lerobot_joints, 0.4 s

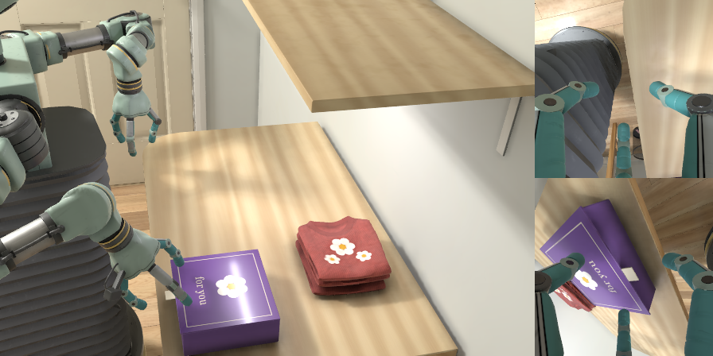R joints 103 125 -94 140 -128 86 61, 250 -512 85, 50 -9 -86, -28 93 -25, 105, tips 0 -61 147, 52 30 147, -52 30 147. L joints 90 16 -80 129 -125 120 81, 319 22 95, 0 0 -100, 99 15 0, 71, tips 0 44 147, 37 -22 147, -37 -22 147. Torso joints 242. Base. Camera 61 -1327 890, 36 75 -56, 91 -41 4
{"right_j1.pos": 103.2, "right_j2.pos": 125.4, "right_j3.pos": -94.2, "right_j4.pos": 140.2, "right_j5.pos": -128.0, "right_j6.pos": 86.2, "right_j7.pos": 60.8, "right_grip.pos": 74, "right_thumb_x.pos": 0.0, "right_thumb_y.pos": -61.3, "right_thumb_z.pos": 146.7, "right_index_x.pos": 52.3, "right_index_y.pos": 30.4, "right_index_z.pos": 147.2, "right_middle_x.pos": -52.2, "right_middle_y.pos": 30.3, "right_middle_z.pos": 147.1, "left_j1.pos": 90.1, "left_j2.pos": 15.9, "left_j3.pos": -80.3, "left_j4.pos": 129.1, "left_j5.pos": -124.9, "left_j6.pos": 120.3, "left_j7.pos": 81.1, "left_grip.pos": 50, "left_thumb_x.pos": 0.0, "left_thumb_y.pos": 44.2, "left_thumb_z.pos": 146.9, "left_index_x.pos": 37.2, "left_index_y.pos": -21.6, "left_index_z.pos": 146.7, "left_middle_x.pos": -37.3, "left_middle_y.pos": -21.7, "left_middle_z.pos": 147.1, "t1.pos": 242.0, "forward.pos": 0.0, "left.pos": 0.0, "turn_left.pos": 0.0}

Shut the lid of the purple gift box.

{"right_j1.pos": 100.4, "right_j2.pos": 122.6, "right_j3.pos": -75.2, "right_j4.pos": 138.5, "right_j5.pos": -119.9, "right_j6.pos": 99.4, "right_j7.pos": 55.7, "right_grip.pos": 100, "right_thumb_x.pos": 0.0, "right_thumb_y.pos": -83.4, "right_thumb_z.pos": 146.9, "right_index_x.pos": 71.4, "right_index_y.pos": 41.4, "right_index_z.pos": 146.2, "right_middle_x.pos": -71.2, "right_middle_y.pos": 41.3, "right_middle_z.pos": 146.1, "left_j1.pos": 90.2, "left_j2.pos": 15.9, "left_j3.pos": -80.3, "left_j4.pos": 129.0, "left_j5.pos": -124.9, "left_j6.pos": 120.3, "left_j7.pos": 81.0, "left_grip.pos": 100, "left_thumb_x.pos": 0.0, "left_thumb_y.pos": 79.4, "left_thumb_z.pos": 147.2, "left_index_x.pos": 71.4, "left_index_y.pos": -41.0, "left_index_z.pos": 146.2, "left_middle_x.pos": -71.5, "left_middle_y.pos": -40.7, "left_middle_z.pos": 146.6, "t1.pos": 241.9, "forward.pos": 0.0, "left.pos": 0.1, "turn_left.pos": 0.0}
